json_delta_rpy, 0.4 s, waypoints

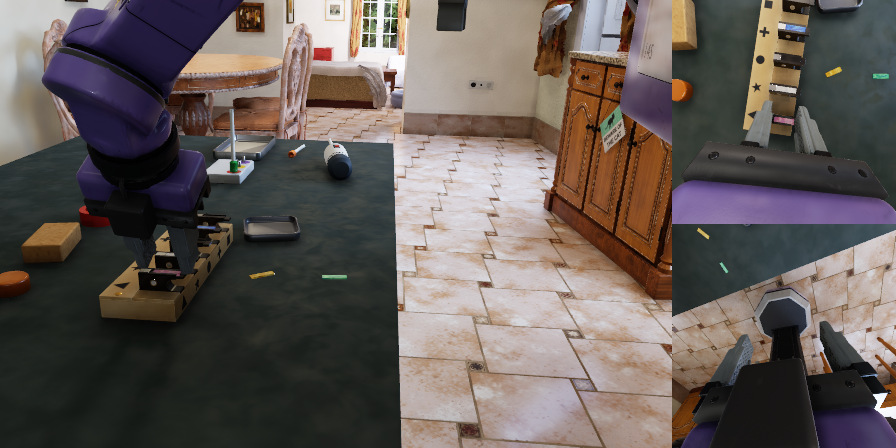R 353 -63 281, 0 0 -100, 0 -100 0, 94. L 598 214 60, 14 -48 -87, -99 -13 -8, 33. Camera 318 694 284, 21 -92 -34, -97 -23 2

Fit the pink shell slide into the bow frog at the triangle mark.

{"right": {"position": {"x": 0.3, "y": 0.0, "z": -0.1}}, "left": {"position": {"x": 5.2, "y": 0.9, "z": -0.3}, "rotation": {"roll": 0.0, "pitch": -0.2, "yaw": 0.0}, "grip": 0.34}}
